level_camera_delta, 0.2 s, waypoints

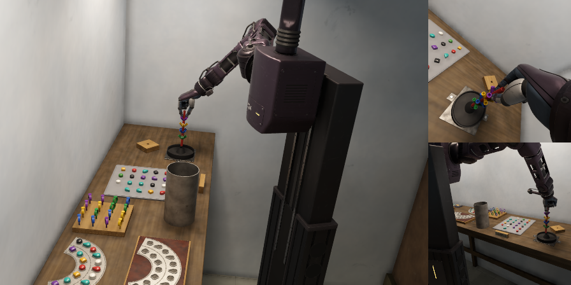R -52 707 1842, -5 100 -2, -100 -5 7, 0, tips 13 30 105, 14 49 106, 5 37 58, -8 34 51, -18 34 46. Base. Camera 1740, 4 41 91, 100 -10 0

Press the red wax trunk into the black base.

R499502500500500500499t501506499i500495498m500500500r500499501l500500500 B500500500
